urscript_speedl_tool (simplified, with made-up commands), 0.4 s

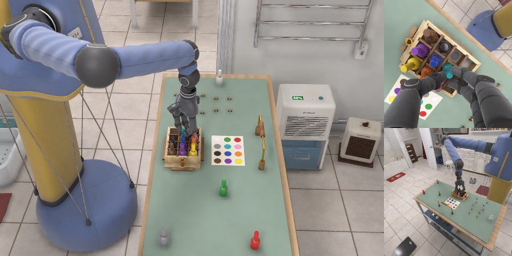R -26 1216 1387, -6 100 5, -52 -7 85, 4, tips 0 -13 176, 15 16 179, -15 10 176. Base. Camera 1309, 0 66 75, 100 0 0

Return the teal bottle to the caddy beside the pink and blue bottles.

speedl(in_tool([-0.001, 0.000, 0.007, 0.00, 0.00, 0.00]), a=5)
rq_move(255)
set_thumb([0.000, -0.008, 0.003])
set_index([0.000, 0.011, 0.004])
set_middle([0.000, 0.000, 0.000])
set_base([0.000, 0.000, 0.000])
